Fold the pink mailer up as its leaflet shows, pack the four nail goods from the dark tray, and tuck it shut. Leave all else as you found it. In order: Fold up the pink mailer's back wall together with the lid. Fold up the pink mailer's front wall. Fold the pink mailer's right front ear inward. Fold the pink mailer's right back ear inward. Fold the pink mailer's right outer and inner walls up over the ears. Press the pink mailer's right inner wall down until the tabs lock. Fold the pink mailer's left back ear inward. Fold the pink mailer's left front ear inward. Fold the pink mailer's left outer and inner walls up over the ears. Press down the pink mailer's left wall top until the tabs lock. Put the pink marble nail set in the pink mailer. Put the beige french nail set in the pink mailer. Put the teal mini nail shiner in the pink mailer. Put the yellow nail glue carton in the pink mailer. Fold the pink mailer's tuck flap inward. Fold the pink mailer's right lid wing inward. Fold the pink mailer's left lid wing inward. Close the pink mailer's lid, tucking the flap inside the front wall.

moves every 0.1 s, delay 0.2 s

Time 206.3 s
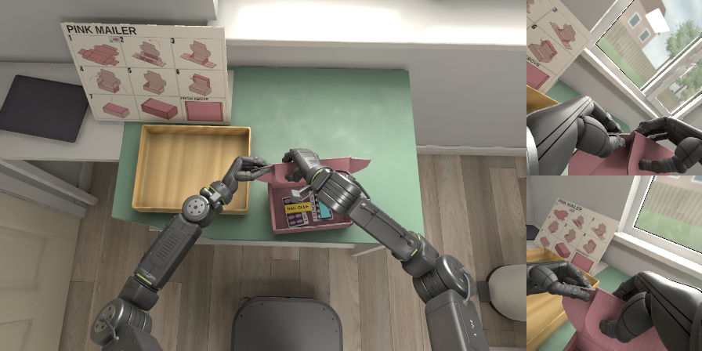C574 R515718318460592503488491599018t514522604i517553605m503553605r489552602l477552592e593701248 L502719319599506509510495401000t512468604i517460605m503458604r489459603l477460592e425706227

R503499501500504500500t500514496i500488496 L502499504500504500500
R504499502500506500500t500515495i499487495m500495498r501497499l500499500 L504499506500506500500
R505499503500508500500t500515495i499486495m500494498 L505499508500508500500
R505499503500509500500t500515495i499485495r500497499 L506499509500508500500
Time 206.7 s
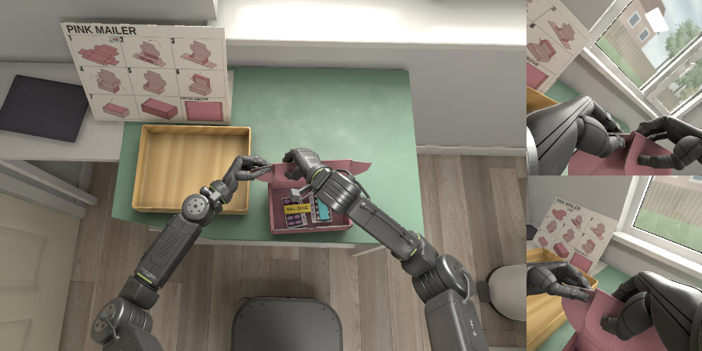C574 R515718318460592504491492599012t514526603i518551605m503550604r489549602l477552592e593701248 L502719320600506507507495400000t512469604i517460605m503458604r489459603l477460592e426706229

R505499503501509500500i499488496l500499500 L506499509500508500500
R505499502501508500500t499509497i499491497m500498499r500501501e499499501 L505499508500507500500t505462476i497527481l500502499
R504499501501506500500t499503499i500493498m500499500e499499501 L504499506500506500500
Rt499500500i500495499m500500501
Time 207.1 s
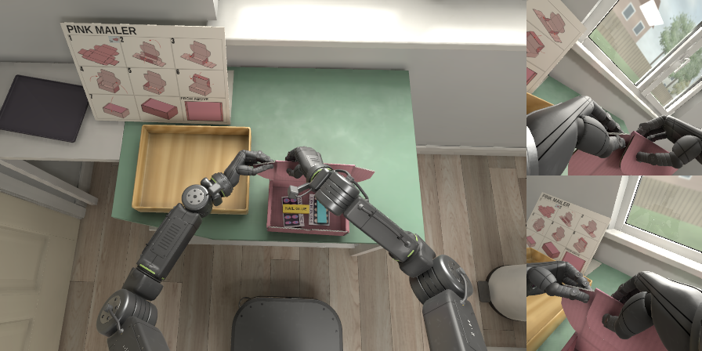C574 R517719320461592508500492600006t514529603i517549605m503548604r490547601l477551592e592702248 L504719323600505498499495400000t512469604i517460605m503458604r489460602l477460592e429705234

Rt499499501i500496499
Rt498498501 L501499500
R501500499m500500499
Rt498499500i500496499
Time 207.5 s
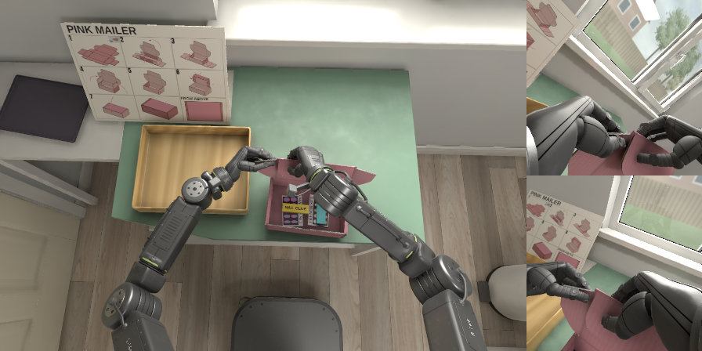C574 R517718320461592510504491600011t514526604i517550606m503549605r490548602l477550592e592701248 L505719324600505494494495400000t512469604i517460605m503458604r489460602l477460591e431705236

Rt498499500
Rt499499500i500498499
R500500500t500501500i500499500m500500501
R499499501t500501500i500501500r500501500l500501500
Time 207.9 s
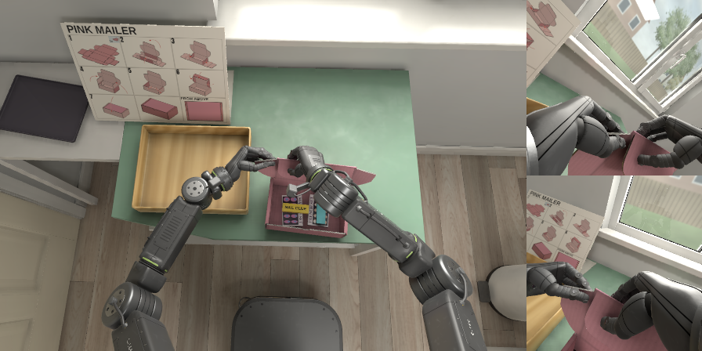C574 R517718320461592510504491600013t514525604i518551606m503550605r490548602l477550592e592701248 L505719324600505494494495400000t512469604i517460605m503458604r489460602l477460591e431705236

R498497500t500499500i500501500m500501500r500502500l500502500
R498495499t500498500i500502500m500502500r500503500l500503500
R499493498500500500500t500498500i500503500m500503500r500503500l500503500
R499490498t500494500i500508499m500508500r500509500l500508500
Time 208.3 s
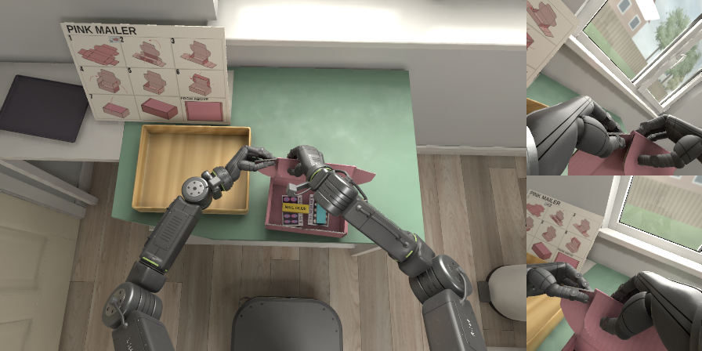C574 R517718321461592510504491600015t514523604i518552606m503550605r490550602l477552592e591701248 L505719324600505494494495400000t512468604i518459605m503458604r489460602l477460591e431705236

R500487498t499488500i500512499m500513500r500513500l500511500
R500484499t499486499i500512499m500513500l500512500
R500482500t499488499i500507500r500509500l500509500
R500479502t499492499
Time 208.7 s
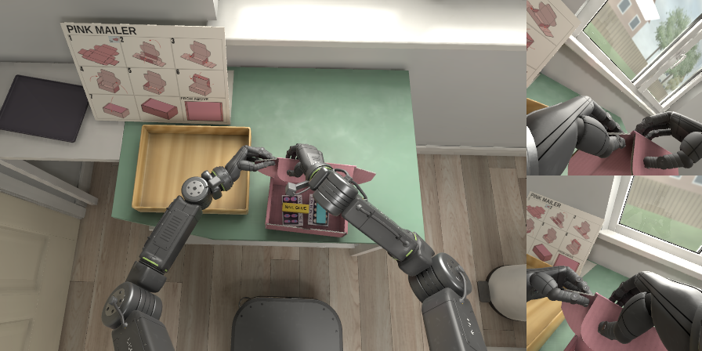C574 R517715320461592510504491600035t513514605i518562605m503561605r490561602l477561592e591700249 L505719324600505494494495400000t512468604i518459605m503458604r489460602l477460591e431705236

R501475504
R501475505t499500500e501483514
R501481503t500506501
Rt500508501
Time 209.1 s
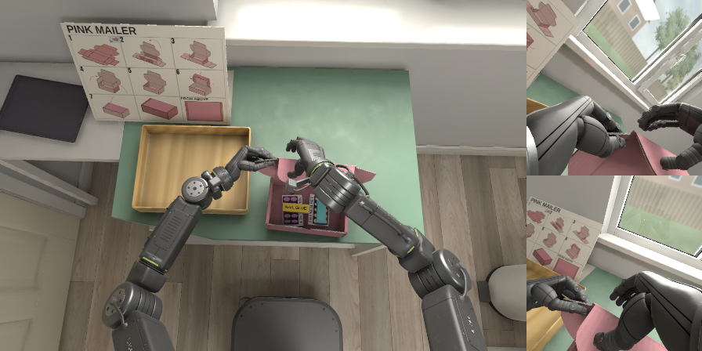C574 R516708321461592510504491600050t512504604i518566605m503567605r490567602l477568592e590697252 L505719324600505494494495400000t512468604i518459605m503458604r489460602l477460591e431705236

hold
hold
R501499499
hold
